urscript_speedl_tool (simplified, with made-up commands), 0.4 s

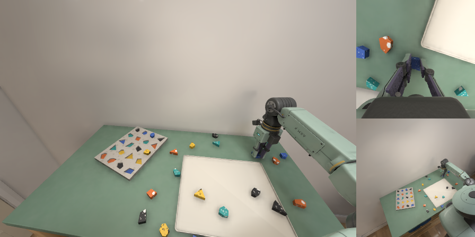R 374 466 426, 0 100 0, -98 0 -18, 20. Base. Camera 491, 0 54 84, 100 0 0

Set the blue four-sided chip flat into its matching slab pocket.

speedl(in_tool([0.000, 0.006, -0.060, 0.00, 0.00, -0.01]), a=5)
rq_move(226)
set_base([0.000, 0.000, 0.000])
